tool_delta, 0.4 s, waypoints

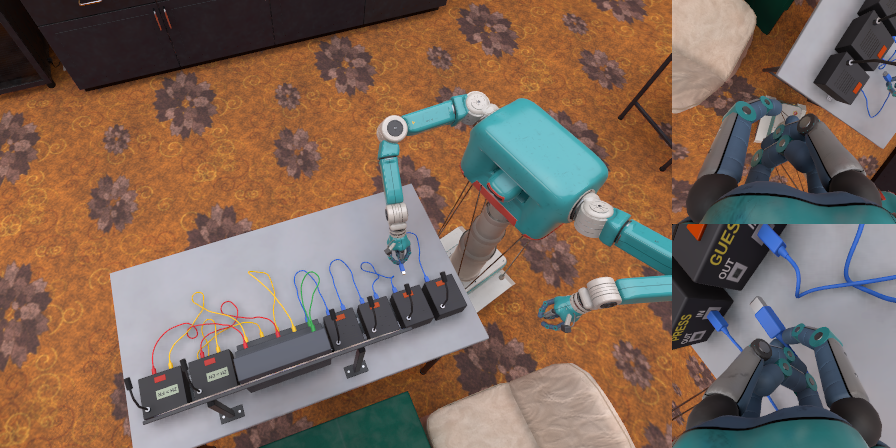R 260 1596 682, 14 86 -49, -24 51 83, 0, tips 0 18 95, 7 0 121, 0 -16 67, -8 0 121. L 648 1369 398, -41 91 -7, -90 -41 -17, 0, tips 0 -18 95, 12 0 123, 0 16 67, -11 0 123. Base. Camera 1659, 1 88 47, 100 -1 0

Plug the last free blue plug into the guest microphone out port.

R499494535500496494500t500506490i490500494m500500509r508500496 L500500500t500495490i500500499m500500509r500500500 B500500500
